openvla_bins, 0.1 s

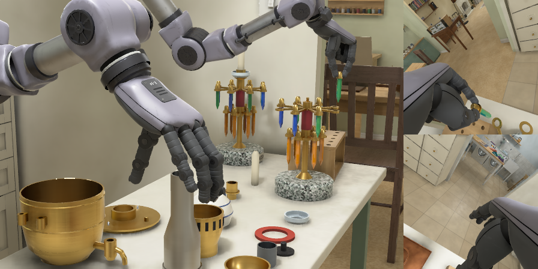R -35 60 804, -1 98 22, 88 11 -45, 96, tips 15 -12 123, 26 105 124, 5 106 125, -16 106 122, -40 102 103. L 353 -159 1599, 0 98 22, -91 9 -39, 0, tips 14 -35 124, 21 -55 125, 5 -45 63, -12 -43 55, -28 -39 51. Base. Camera 506, 1 -98 -22

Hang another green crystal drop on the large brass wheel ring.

128 128 128 128 128 128 255 128 128 128 128 128 128 128 128 128 128 128 128 128 128 128 127 128 127 128 128 128 1 128 128 128 128 128 128 128 128 128 128 128 128 128 128 128 128 128 128
